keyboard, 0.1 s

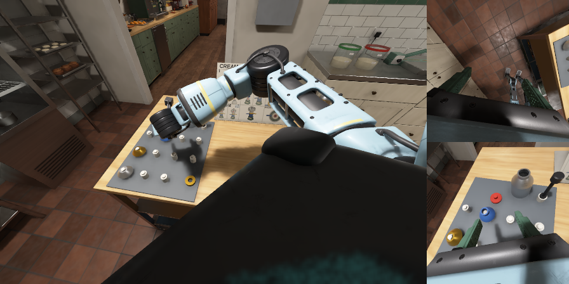R -179 418 458, -20 70 68, 96 -1 29, 72. L -569 219 -40, 0 100 0, 77 0 64, 110. Base. Head -40 48. Camera 1380, 0 74 67, 100 0 0

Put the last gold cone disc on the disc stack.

R> a28 f6 s8 q3
